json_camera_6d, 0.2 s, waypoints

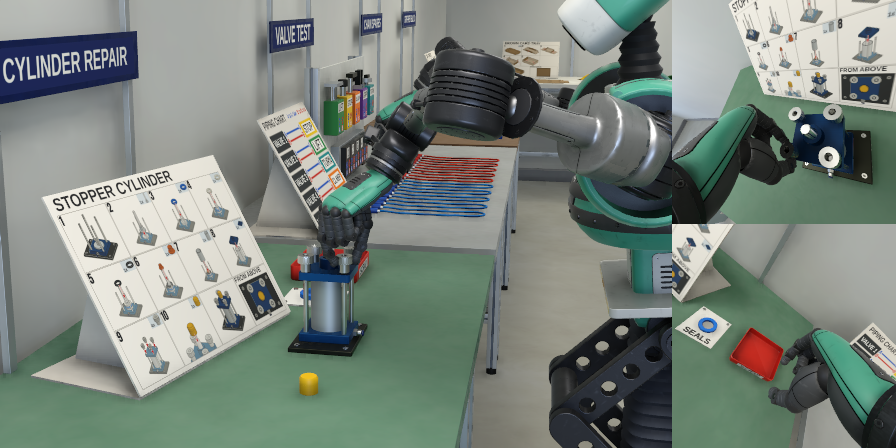R 112 -122 1886, 0 98 22, -98 -5 21, 23, tips 15 20 124, 15 73 125, 6 44 75, -10 40 66, -22 39 60. L 13 50 1507, 0 97 23, 91 -9 40, 10, tips 14 -29 124, 16 -63 125, 7 -45 63, -10 -42 56, -22 -42 51. Base. Camera 525, 0 -98 -22
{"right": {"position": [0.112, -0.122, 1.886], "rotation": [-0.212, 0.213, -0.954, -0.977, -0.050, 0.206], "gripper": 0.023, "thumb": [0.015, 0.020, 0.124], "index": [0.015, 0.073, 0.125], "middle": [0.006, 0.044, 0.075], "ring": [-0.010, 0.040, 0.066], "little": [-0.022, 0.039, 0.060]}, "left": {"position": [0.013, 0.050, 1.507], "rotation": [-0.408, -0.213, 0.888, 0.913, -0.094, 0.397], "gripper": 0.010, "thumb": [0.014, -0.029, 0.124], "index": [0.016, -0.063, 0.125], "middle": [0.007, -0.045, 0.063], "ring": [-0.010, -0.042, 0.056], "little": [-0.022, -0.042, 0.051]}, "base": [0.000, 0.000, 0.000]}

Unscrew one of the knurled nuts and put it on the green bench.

{"right": {"position": [0.112, -0.122, 1.886], "rotation": [-0.211, 0.212, -0.954, -0.977, -0.050, 0.205], "gripper": 0.023, "thumb": [0.015, 0.020, 0.124], "index": [0.015, 0.072, 0.125], "middle": [0.007, 0.044, 0.074], "ring": [-0.010, 0.040, 0.066], "little": [-0.021, 0.039, 0.060]}, "left": {"position": [0.012, 0.049, 1.509], "rotation": [-0.810, -0.136, 0.571, 0.587, -0.177, 0.790], "gripper": 0.000, "thumb": [0.017, -0.047, 0.119], "index": [0.018, -0.048, 0.119], "middle": [0.007, -0.044, 0.063], "ring": [-0.010, -0.041, 0.057], "little": [-0.021, -0.042, 0.051]}, "base": [0.000, 0.000, 0.000]}
